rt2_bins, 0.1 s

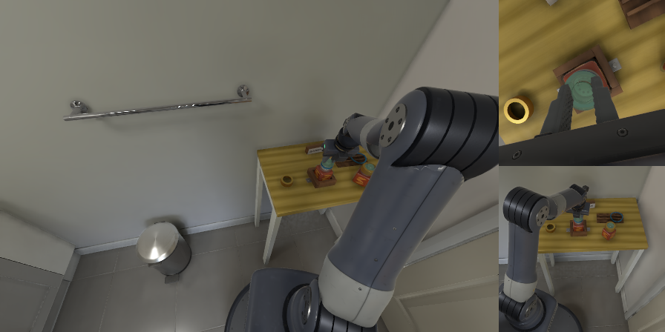R 574 -71 127, 31 5 -95, 14 -99 0, 25. Base. Camera 18 165 675, 65 10 -75, 16 -99 0

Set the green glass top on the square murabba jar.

0 128 128 126 128 128 128 211 128 128 128
